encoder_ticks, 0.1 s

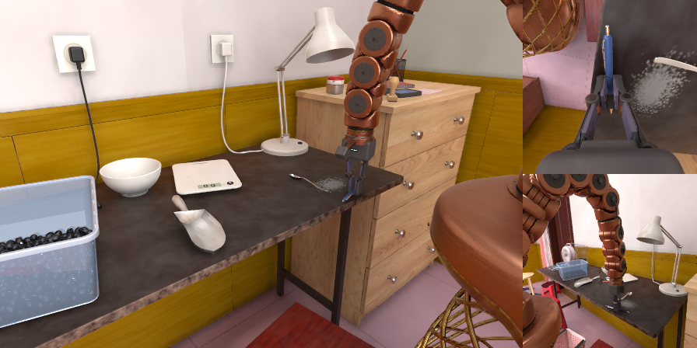R joints -16 13 5 31 -27 6 92, 460 100 16, 0 0 -100, 84 54 0, 9. Torso joints 541. Camera -219 633 390, 86 -35 -37, -37 -93 0
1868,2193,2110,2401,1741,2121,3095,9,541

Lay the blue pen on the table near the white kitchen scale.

1868,2187,2114,2401,1742,2127,3090,6,541
